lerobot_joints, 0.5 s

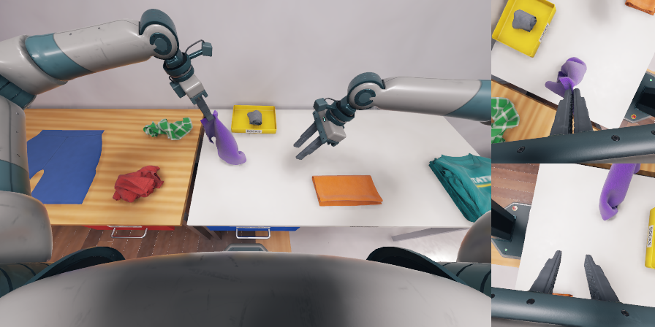R joints 94 58 -103 124 95 -61 -26, 493 -198 1079, 0 36 -93, 100 0 0, 44. L joints 93 41 -85 114 90 -81 16, 580 131 1165, 13 -20 -97, -84 -54 0, 4. Torso joints 853. Base. Head 0 57. Camera 126 -1 1565, 54 0 -84, 0 -100 0
{"right_j1.pos": 93.6, "right_j2.pos": 57.6, "right_j3.pos": -102.6, "right_j4.pos": 124.3, "right_j5.pos": 95.3, "right_j6.pos": -61.4, "right_j7.pos": -26.3, "right_grip.pos": 35, "left_j1.pos": 92.5, "left_j2.pos": 41.0, "left_j3.pos": -85.3, "left_j4.pos": 114.1, "left_j5.pos": 90.3, "left_j6.pos": -81.5, "left_j7.pos": 15.9, "left_grip.pos": 3, "t1.pos": 853.4, "forward.pos": 0.0, "left.pos": 0.0, "turn_left.pos": 0.0, "pan.pos": 0.0, "tilt.pos": 57.3}

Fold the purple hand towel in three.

{"right_j1.pos": 93.6, "right_j2.pos": 61.8, "right_j3.pos": -99.9, "right_j4.pos": 123.5, "right_j5.pos": 103.7, "right_j6.pos": -57.7, "right_j7.pos": -33.9, "right_grip.pos": 35, "left_j1.pos": 98.1, "left_j2.pos": 42.9, "left_j3.pos": -76.4, "left_j4.pos": 116.8, "left_j5.pos": 105.1, "left_j6.pos": -85.2, "left_j7.pos": -0.6, "left_grip.pos": 0, "t1.pos": 854.8, "forward.pos": 0.0, "left.pos": 0.0, "turn_left.pos": 0.0, "pan.pos": 0.0, "tilt.pos": 57.2}
